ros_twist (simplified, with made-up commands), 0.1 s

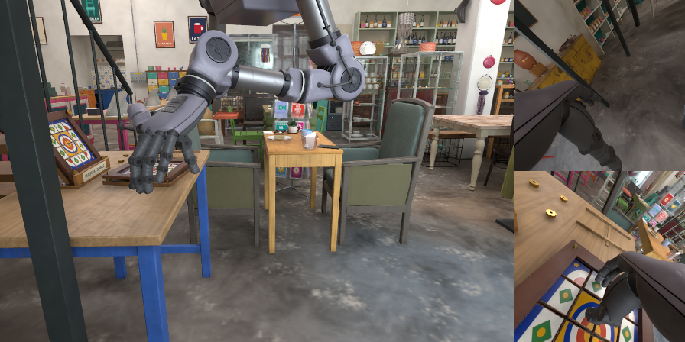R 272 -550 833, 4 7 -100, -48 -87 -8, 48, tips 15 15 124, 23 79 125, 5 78 125, -11 40 66, -27 38 59. L 280 320 1005, 0 0 -100, -86 -50 0, 96, tips 15 12 123, 26 -105 124, 5 -106 125, -16 -106 122, -40 -102 103. Base. Camera 330 879 1162, -34 -90 -27, -93 36 -1

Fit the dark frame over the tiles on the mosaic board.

right_twist: {linear: {x: 0.001, y: 0.001, z: -0.023}, angular: {x: 0.00, y: 0.00, z: 0.00}}
right_gripper: {position: 0.049}
right_thumb: {thumb_x: 0.000, thumb_y: 0.000, thumb_z: 0.000}
right_index: {index_x: 0.000, index_y: 0.000, index_z: 0.000}
right_middle: {middle_x: 0.000, middle_y: 0.000, middle_z: 0.000}
right_ring: {ring_x: 0.000, ring_y: 0.000, ring_z: 0.000}
right_little: {little_x: 0.000, little_y: 0.000, little_z: 0.000}
left_twist: {linear: {x: 0.000, y: 0.000, z: 0.000}, angular: {x: 0.00, y: 0.00, z: 0.00}}
left_gripper: {position: 0.096}
left_thumb: {thumb_x: 0.000, thumb_y: 0.000, thumb_z: 0.000}
left_index: {index_x: 0.000, index_y: 0.000, index_z: 0.000}
left_middle: {middle_x: 0.000, middle_y: 0.000, middle_z: 0.000}
left_ring: {ring_x: 0.000, ring_y: 0.000, ring_z: 0.000}
left_little: {little_x: 0.000, little_y: 0.000, little_z: 0.000}
cmd_vel: {linear: {x: 0.000, y: 0.000}, angular: {z: 0.00}}
